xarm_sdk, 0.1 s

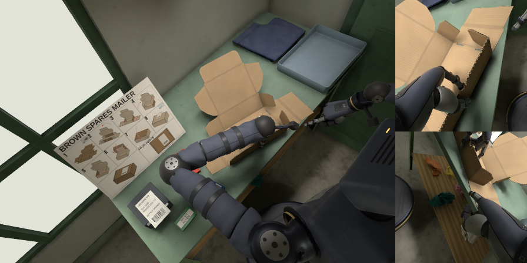R 346 -280 813, -6 -8 -99, 58 81 -10, 0, tips 26 84 87, 27 144 97, 5 40 64, -10 38 59, -21 38 54. L 415 8 834, -21 10 -97, -88 42 24, 36, tips 18 -33 125, 23 -51 123, 1 -116 127, -8 -30 104, -20 -39 94. Camera 69 321 1712, 51 -11 -86, -43 -89 -14
right.set_servo_cartesian([345.7, -280.3, 812.5, -174.2, 0.0, 144.6])
right.set_gripper_position(0)
right.move_thumb(26.1, 83.7, 87.1)
right.move_index(26.9, 143.7, 96.9)
right.move_middle(5.2, 40.5, 64.1)
right.move_ring(-9.6, 37.7, 58.9)
right.move_little(-21.2, 37.7, 54.4)
left.set_servo_cartesian([414.6, 8.4, 834.3, 166.4, -0.1, -115.3])
left.set_gripper_position(319)
left.move_thumb(18.3, -32.5, 125.1)
left.move_index(23.3, -51.3, 123.3)
left.move_middle(0.6, -115.8, 126.9)
left.move_ring(-8.4, -29.8, 104.0)
left.move_little(-20.1, -39.0, 94.0)

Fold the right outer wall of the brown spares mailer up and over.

right.set_servo_cartesian([346.3, -280.5, 812.0, -174.2, 0.0, 144.6])
right.move_thumb(26.5, 83.4, 87.8)
right.move_index(27.0, 143.6, 97.0)
right.move_middle(5.8, 40.7, 64.1)
right.move_ring(-9.7, 37.8, 58.6)
right.move_little(-20.5, 37.4, 54.9)
left.set_servo_cartesian([412.5, 9.4, 828.6, 164.7, -0.2, -115.2])
left.set_gripper_position(189)
left.move_thumb(17.8, -46.5, 121.3)
left.move_index(22.0, -46.0, 121.1)
left.move_middle(0.2, -114.7, 128.3)
left.move_ring(-7.4, -25.0, 98.9)
left.move_little(-19.7, -39.2, 94.0)
